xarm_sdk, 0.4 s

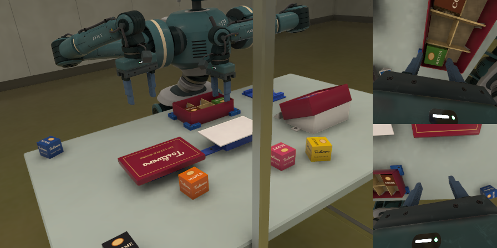R 330 -401 156, 0 0 -100, 19 -98 0, 66. L 293 -89 69, 0 0 -100, -100 0 0, 58. Base. Camera 1178 -726 469, -80 44 -42, 51 85 -8
right.set_servo_cartesian([330.5, -401.3, 156.4, -179.8, 0.2, 11.2])
right.set_gripper_position(513)
left.set_servo_cartesian([293.1, -88.6, 69.4, 179.8, -0.1, -89.8])
left.set_gripper_position(450)
base.move(0.0, 0.0, 0.0)

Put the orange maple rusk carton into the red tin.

right.set_servo_cartesian([343.4, -402.0, 158.4, -180.2, -0.7, 11.2])
right.set_gripper_position(444)
left.set_servo_cartesian([294.3, -77.7, 77.4, 179.8, -0.1, -88.3])
left.set_gripper_position(512)
base.move(-0.1, 0.0, 0.0)
